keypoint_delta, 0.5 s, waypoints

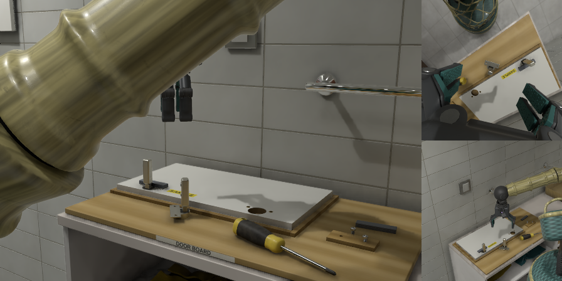R -65 133 842, 1 100 -1, -12 1 99, 112. Camera 344, 0 21 98, 100 0 0

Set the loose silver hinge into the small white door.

R498506500496500541505499461
